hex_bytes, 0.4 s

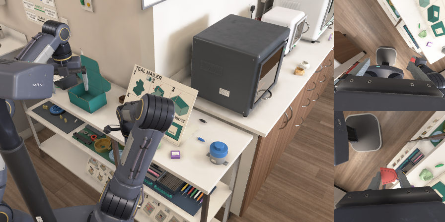R -149 912 870, 0 100 0, -14 0 99, 46. L -370 625 942, 0 100 0, 99 0 14, 110. Base. Camera 1937, 0 62 79, 100 1 0

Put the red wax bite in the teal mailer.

7FB800801800800800AA9801802800800800800000C39CEA5C5
